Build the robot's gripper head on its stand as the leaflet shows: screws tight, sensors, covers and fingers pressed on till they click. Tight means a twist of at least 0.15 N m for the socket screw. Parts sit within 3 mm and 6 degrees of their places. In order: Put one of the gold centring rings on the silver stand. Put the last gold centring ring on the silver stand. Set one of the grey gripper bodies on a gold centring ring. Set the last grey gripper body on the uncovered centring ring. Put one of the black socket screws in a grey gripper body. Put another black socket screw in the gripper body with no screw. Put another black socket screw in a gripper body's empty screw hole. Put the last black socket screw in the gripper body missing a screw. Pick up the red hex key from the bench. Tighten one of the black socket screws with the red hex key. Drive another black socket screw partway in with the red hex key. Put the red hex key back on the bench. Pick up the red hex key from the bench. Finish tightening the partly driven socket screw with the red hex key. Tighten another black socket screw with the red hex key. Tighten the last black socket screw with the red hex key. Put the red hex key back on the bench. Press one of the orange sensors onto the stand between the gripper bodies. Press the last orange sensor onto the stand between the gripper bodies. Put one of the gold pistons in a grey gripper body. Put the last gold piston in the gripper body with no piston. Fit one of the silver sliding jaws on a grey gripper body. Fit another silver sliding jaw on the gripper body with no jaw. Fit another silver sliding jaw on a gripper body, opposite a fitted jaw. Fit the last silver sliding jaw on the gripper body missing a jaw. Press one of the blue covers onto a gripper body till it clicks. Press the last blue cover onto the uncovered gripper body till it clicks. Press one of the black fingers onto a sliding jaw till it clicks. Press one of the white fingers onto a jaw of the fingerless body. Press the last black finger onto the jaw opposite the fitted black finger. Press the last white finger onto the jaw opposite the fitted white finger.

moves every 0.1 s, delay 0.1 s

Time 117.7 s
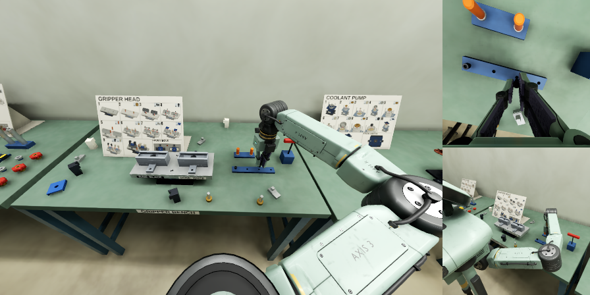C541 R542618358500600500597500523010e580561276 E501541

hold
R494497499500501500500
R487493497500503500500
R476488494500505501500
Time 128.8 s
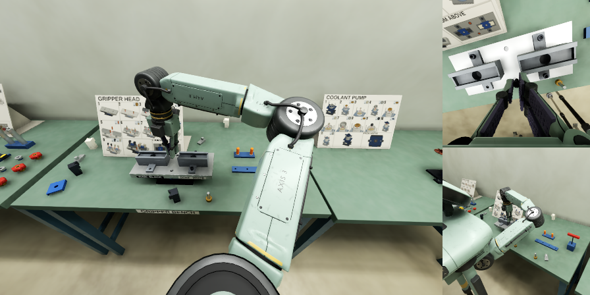C541 R446591347496600501596504472010e531545319 E501541

R458509492501500502500e468504513
R466511493e474503509
R477509495
R488507498
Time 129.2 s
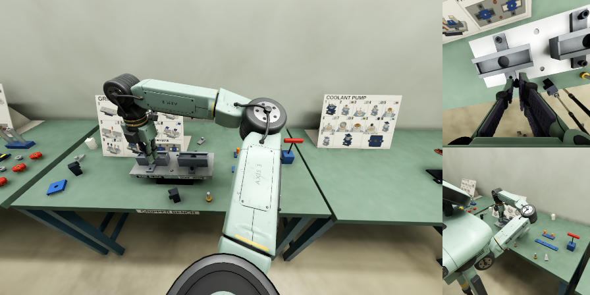C541 R430595344495600502596506472010e521546323 E501541

R496504500
hold
hold
R500510499
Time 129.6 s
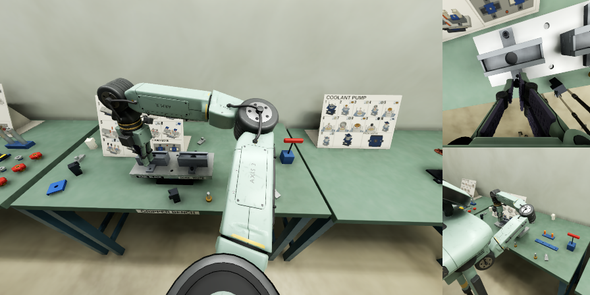C541 R427597343494600502596506472010e519547324 E501541

R499519499
R500518500
R500512500
R500509500
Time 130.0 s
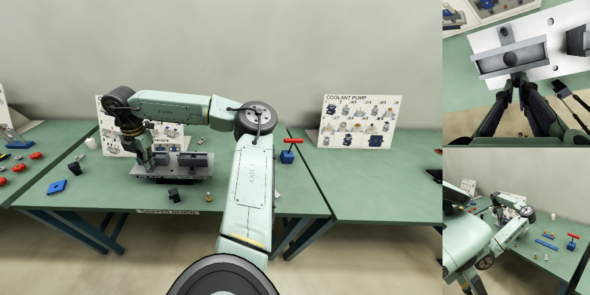C541 R427603343494600502596506472010e519550325 E501541

R500509500
hold
R500502500
hold
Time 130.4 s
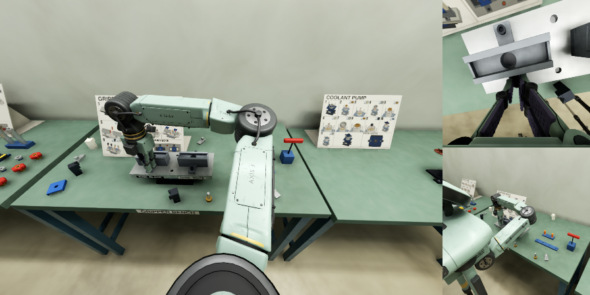C541 R427605343494600502596506472010e519551325 E501541

hold
R500502500500500500512
hold
hold
R500499500
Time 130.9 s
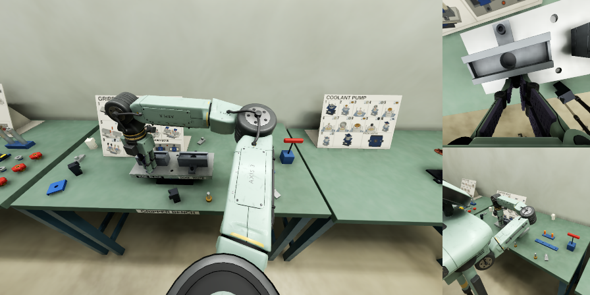C541 R427606343494600502596506472018e519551325 E501541

hold
hold
hold
hold
R500494500
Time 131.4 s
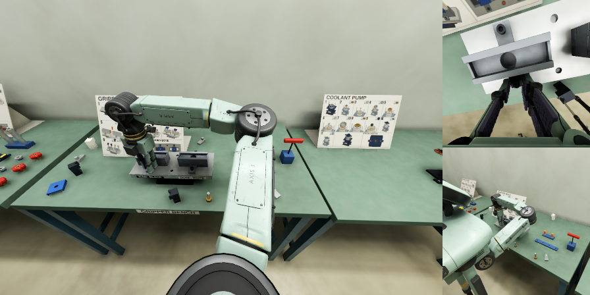C541 R427606343494600502596506472022e519551325 E501541

R500486500
R504477501500498500500
R510471502500496500510
R522472505500493500500
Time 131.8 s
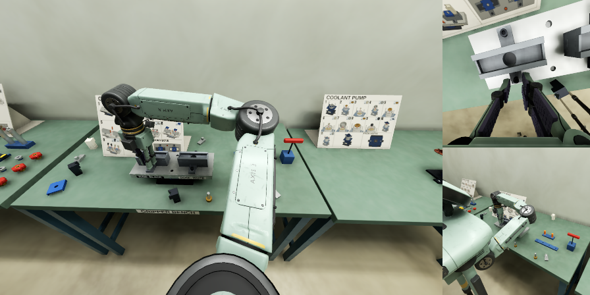C541 R428598343494600502596506474022e520548324 E501541

R533480507500489500500
R544490510500485499500
R552497511499482499500e539513489
R555499512499481499500e541516487
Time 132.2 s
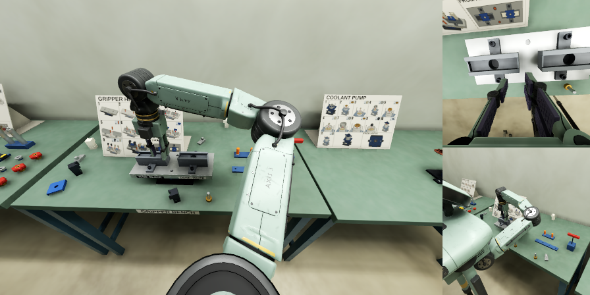C541 R447591347494600501600506495032e535548319 E501541

R555500512500481499500e538515485
R555500512500481499500e536511482
R555500512500480499500e534500477
R555500512500480498500e531498476
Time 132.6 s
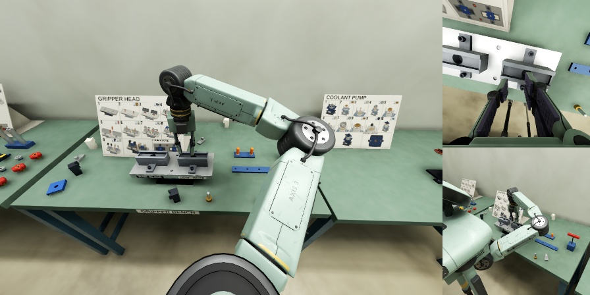C541 R467591351494600499598506520032e547553313 E501541

R556500512500481498500e529496474
R555500512500481499500e526495474
R556500512500480499500
R554500511501481499500e520499478
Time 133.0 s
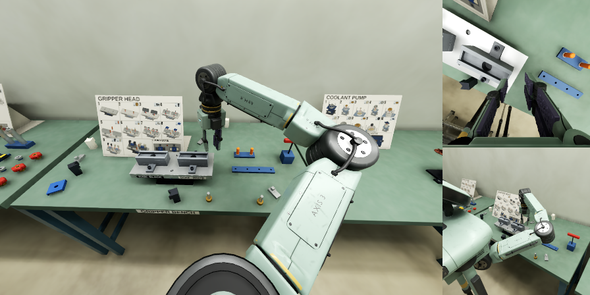C541 R495591357496600498586504551032e562552300 E501541

R554500512501481499500e517494477
R556499513501481499500
R553500512500481499500e512498483
R555500512500480499500e510494483
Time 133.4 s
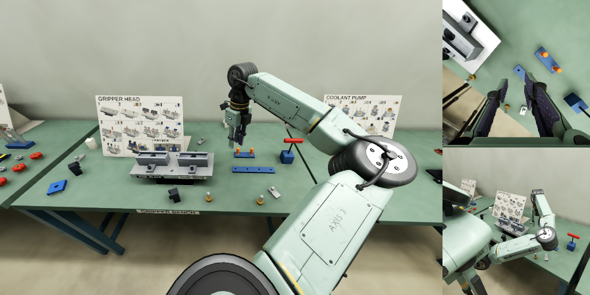C541 R519591362497600498568504573032e569551291 E501541

R554499512501481499500e509498486
R554500512501481499500
R555500512501481499500
R554500512501481499500e504499493
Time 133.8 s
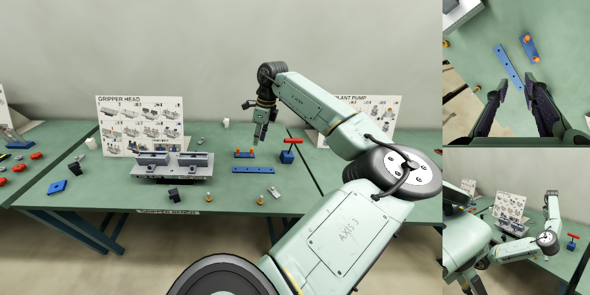C541 R539591367498600498548503588032e572552287 E501541

R555499512501480499500e501493494
R554499512501480498500e499496499
R553500512502481499500
R548500512501483499500
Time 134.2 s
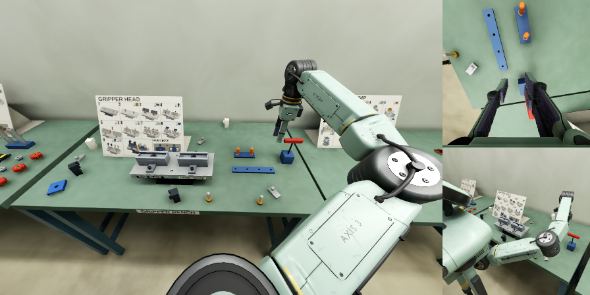C541 R566590372499600499518501598032e573552285 E501541

R542500510501486499500
R527500507501490499500
R517500504501494499500
R507500503
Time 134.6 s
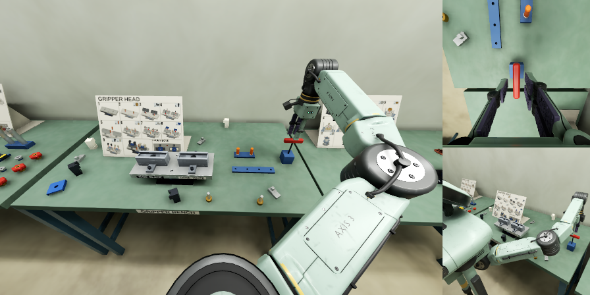C541 R579590375499600500502500600032e572553288 E501541

R501500502500499499500
R499500501
hold
hold
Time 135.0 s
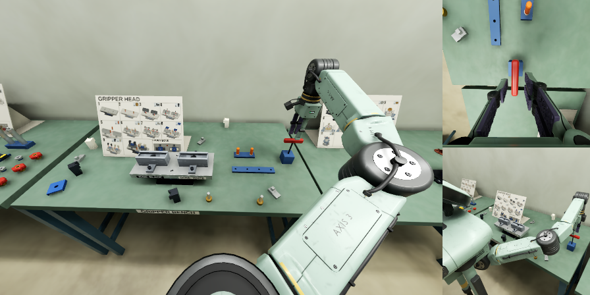C541 R580590375500600500501500600032e571553289 E501541

R499502499
R499504499500501500500
R499505499
R499506499500501500500
R500512499
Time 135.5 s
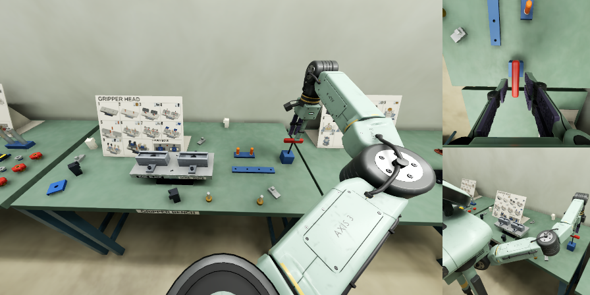C541 R579592375500600500502500600032e572553288 E501541

R500517500
R500515500
R500510500
hold
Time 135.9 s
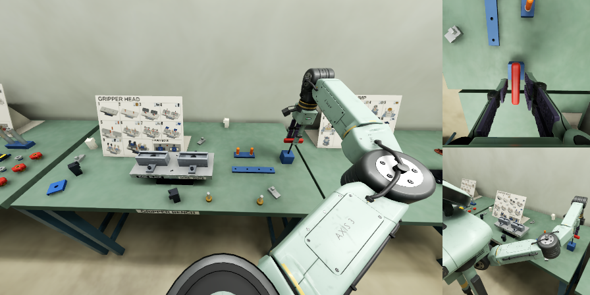C541 R579597375500600500503500600032e573556287 E501541

R500502500
R500501500501500500468
R500500500
R500499500500500500500
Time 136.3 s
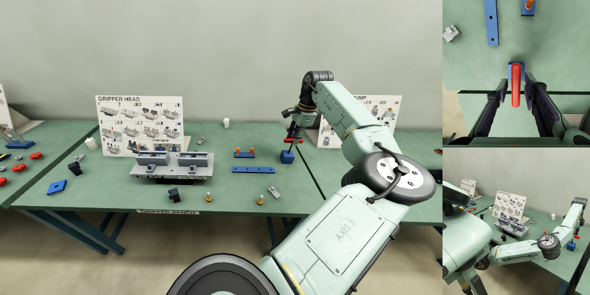C541 R579599375500600500503500600029e574557286 E501541

hold
hold
hold
hold
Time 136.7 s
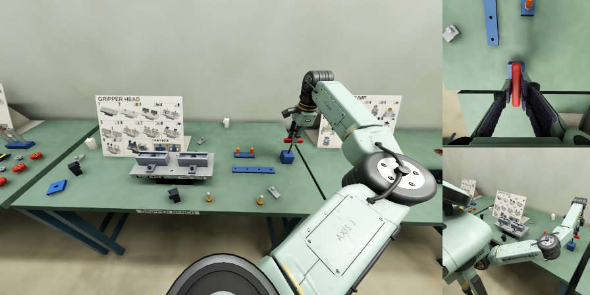C541 R579599375500600500503500600016e574556287 E501541

hold
hold
R500495500
R500489500
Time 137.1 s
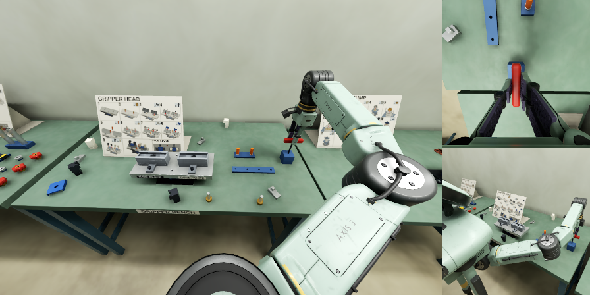C541 R579599375500600500503500600015e574556287 E501541

R500481500
R500477500
R500476500
R500477500
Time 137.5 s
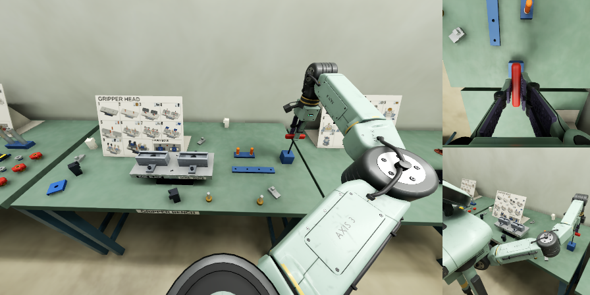C541 R579590375500600500503500600015e571552288 E501541

R500482500
R500488500
R500494500
R500498500
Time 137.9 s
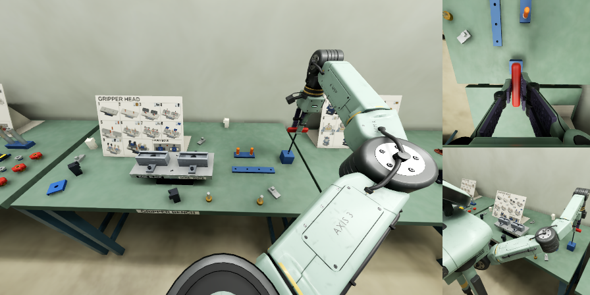C541 R579583375500600500503500600015e570549289 E501541

hold
hold
R495499499500498500500
R488498499500495500500
R477497498500491500500
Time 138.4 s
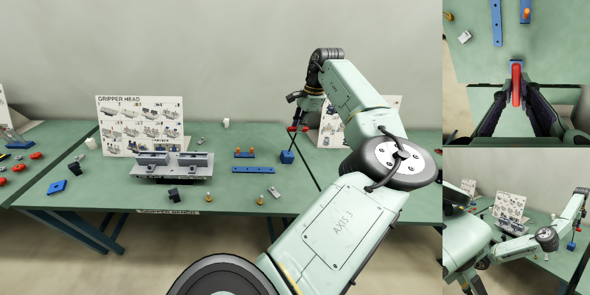C541 R578583375500600500502500600015e570549289 E501541

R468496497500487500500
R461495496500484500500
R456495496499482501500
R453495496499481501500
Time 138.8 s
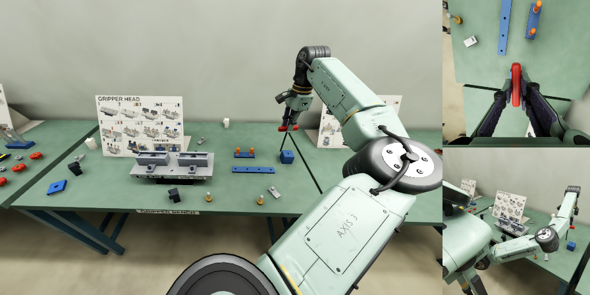C541 R566582374501600501484500599015e570548287 E501541

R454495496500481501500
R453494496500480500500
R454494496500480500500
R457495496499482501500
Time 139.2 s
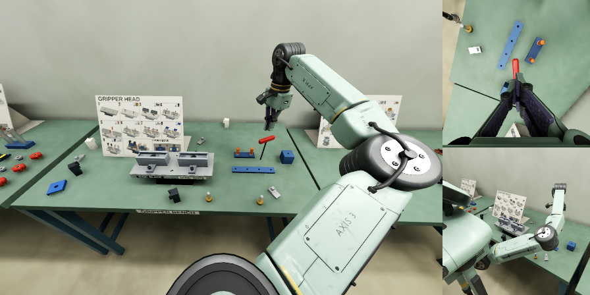C541 R546579372501600500456500590000e569547289 E501541

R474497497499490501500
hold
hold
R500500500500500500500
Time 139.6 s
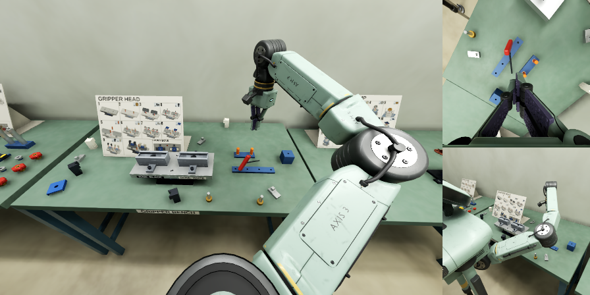C541 R534578371501600500442500581000e566546292 E501541

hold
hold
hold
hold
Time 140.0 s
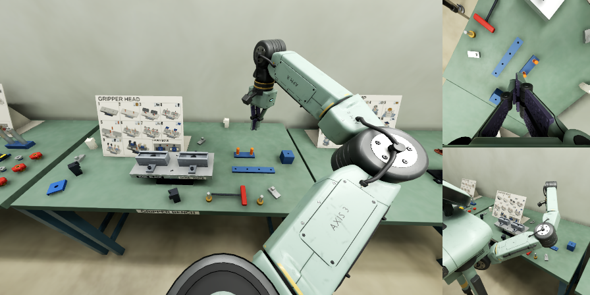C541 R534578371501600500442500581000e566546292 E501541

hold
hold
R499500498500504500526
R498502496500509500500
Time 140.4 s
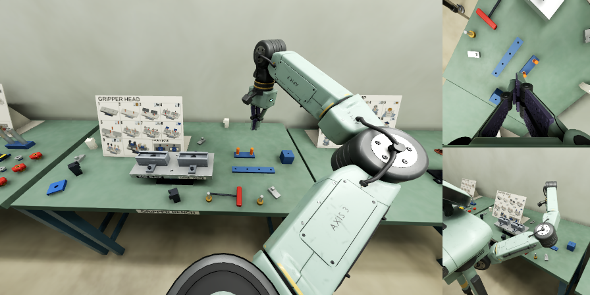C541 R534578371501600500442500581000e566546292 E501541

R497504494500514500500
R496506493500517500500
R495507493500518500500
R495507493500518500500
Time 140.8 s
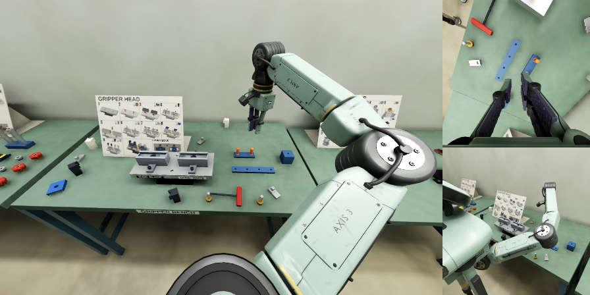C541 R532580368501600500461500592026e568546289 E501541

R496507492500519500500
R496506492500518501500
R496506492500518501500
R495507493500518500500
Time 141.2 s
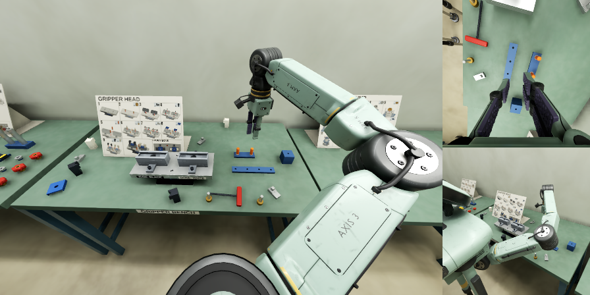C541 R531582365501600500485500599026e569545287 E501541

R495507493500518500500
R496507492500518500500
R496506492500518500500
R495506492500518500500
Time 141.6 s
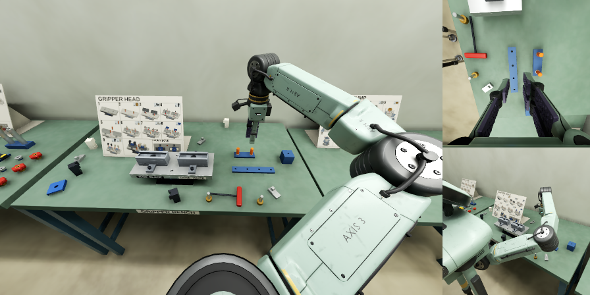C541 R529585362501600500512500599026e571544284 E501541

R495507493500519500500
R496507493500518501500
R496507492500518501500
R495507492500519500500
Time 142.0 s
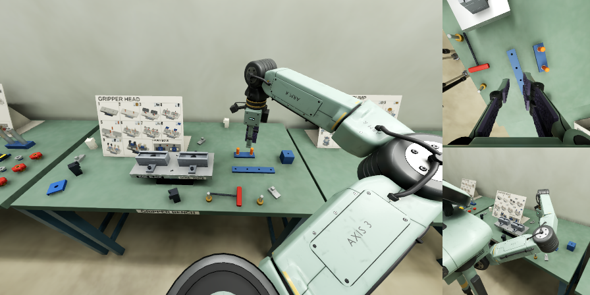C541 R527588359500600500538500592026e571543282 E501541

R495507492500518500500
R496506493500518500500e503503497
R496506493500518500500e505510500
R495507493500518500500
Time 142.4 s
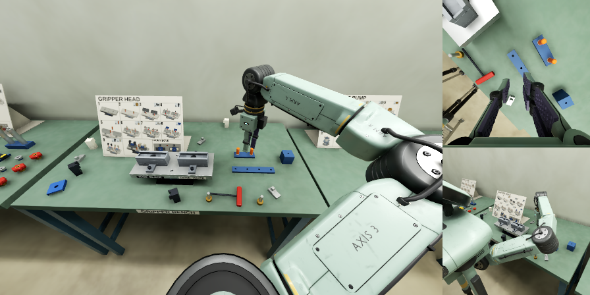C541 R525591355500600500562500578026e572542280 E501541

R495507492500518501500
R496507492500519500500
R496507492500519500500
R495507493500518500500e503505498
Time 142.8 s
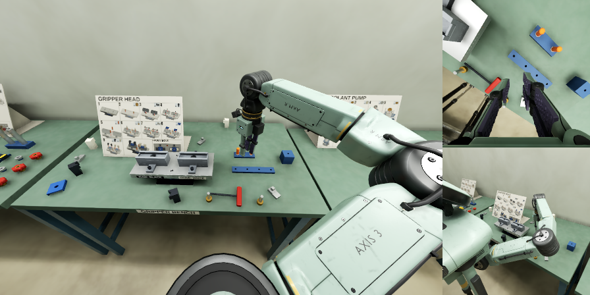C541 R523594352500600500581500558026e573543278 E501541

R495507493500518500500e505512501
R495507492500518501500e504508499
R496506492500518500500e502500496
R496507492499519500500
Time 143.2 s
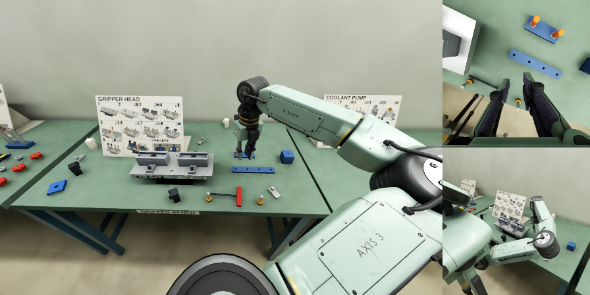C541 R521597349500600500594500534026e575545277 E501541

R496507493499519500500e502504499
R495507493500518500500e505511500
R495507492500518500500e504507498
R496507492500518500500e502500496
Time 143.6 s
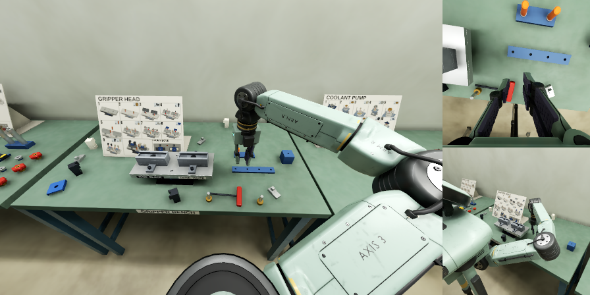C541 R518601345500600500600500504026e576547276 E501541

R496506492500518500500
R495506493500518500500
R495507493500518500500e502503498
R495507492500518500500e505512500
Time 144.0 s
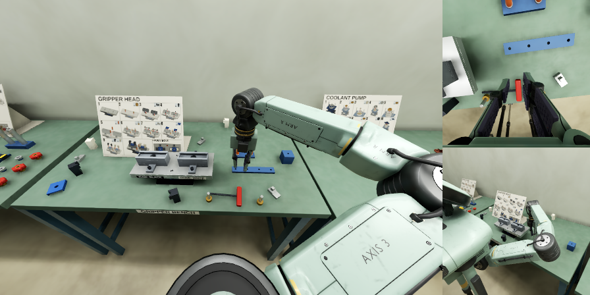C541 R517603342500600500598500480026e576546275 E501541

R496507493500518500500e504509499
R496507493500518500500
R496507492500519500500
R495506492500518500500
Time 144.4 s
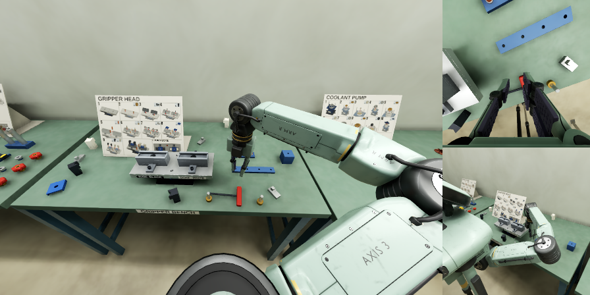C541 R515606339500600500589500454026e577548274 E501541

R495507492500518500500
R495507493500518501500e503505499
R496507493500518501500e505514501
R496507492500519500500e504510500
